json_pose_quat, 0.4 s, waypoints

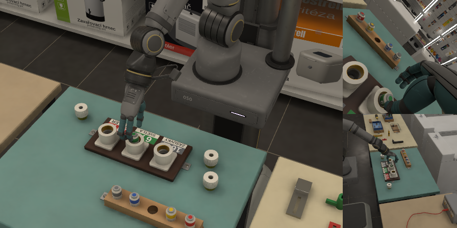R 458 -62 940, 0 0 -100, 100 0 0, 37, tips 13 15 104, 18 64 105, 4 64 105. Base. Camera 1153 365 1775, -65 -31 -69, -43 90 0
{"arm": {"position": [0.458, -0.062, 0.940], "rotation": [0.001, 0.707, 0.707, 0.001], "gripper": 0.037, "thumb": [0.013, 0.015, 0.104], "index": [0.018, 0.064, 0.105], "middle": [0.004, 0.064, 0.105]}, "base": [0.000, 0.000, 0.000]}

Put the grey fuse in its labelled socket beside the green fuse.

{"arm": {"position": [0.542, -0.042, 0.966], "rotation": [0.000, 0.707, 0.707, 0.000]}}
